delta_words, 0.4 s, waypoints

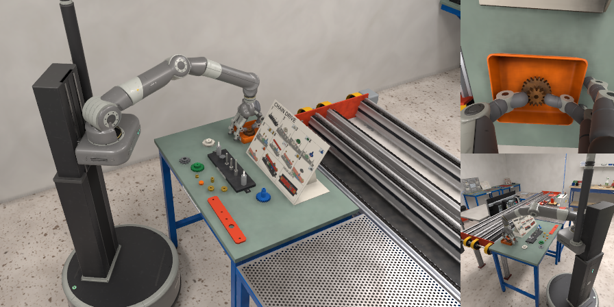R 96 1325 1967, 0 100 0, -89 0 -46, 27, tips 0 -28 158, 30 94 176, 0 23 160, -30 94 176. Base. Camera 1352, 0 60 80, 100 0 0

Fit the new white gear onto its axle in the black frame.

R up 1 near 1 tipaway 0 open 10t500497500i500523487m500506500r500521488 B500500500
